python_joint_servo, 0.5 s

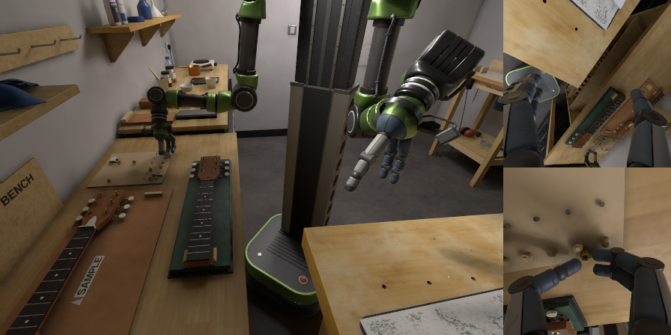R joints 53 -2 98 40 -97 100, 351 -464 20, -6 6 -100, -83 -55 2, 14, tips 0 -16 129, 12 15 131, -12 15 131. L joints 32 -3 141 40 -92 149, 441 323 274, 27 -9 -96, 91 -31 29, 126, tips 0 75 145, 12 -74 147, -12 -74 147. Torso joints 756. Base. Camera 880 360 557, -67 -49 -56, -58 81 -2
right.servo_j([0.923, -0.028, 1.714, 0.692, -1.685, 1.746])
right.gripper.move(0.014)
right.move_thumb(0.000, -0.016, 0.129)
right.move_index(0.012, 0.015, 0.131)
right.move_middle(-0.012, 0.015, 0.131)
left.servo_j([0.555, -0.060, 2.457, 0.704, -1.612, 2.593])
left.gripper.move(0.126)
left.move_thumb(0.000, 0.075, 0.145)
left.move_index(0.012, -0.074, 0.147)
left.move_middle(-0.012, -0.074, 0.147)
torso.move(0.756)
base.move(0.000, 0.000, 0.000)

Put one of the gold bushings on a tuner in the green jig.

right.servo_j([0.921, -0.028, 1.709, 0.691, -1.681, 1.745])
right.gripper.move(0.003)
right.move_thumb(0.000, -0.011, 0.129)
right.move_index(0.012, 0.009, 0.131)
right.move_middle(-0.012, 0.010, 0.131)
